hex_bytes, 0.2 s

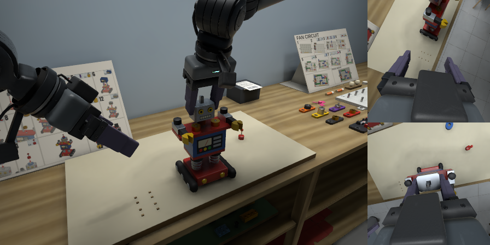R 34 213 481, -13 95 29, 92 0 39, 53. L -132 204 341, 48 77 41, 65 0 -76, 90. Base. Camera 430, -2 47 88, 100 4 0

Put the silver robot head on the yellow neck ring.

8057F88018008008005198008008008008008000A9800800800
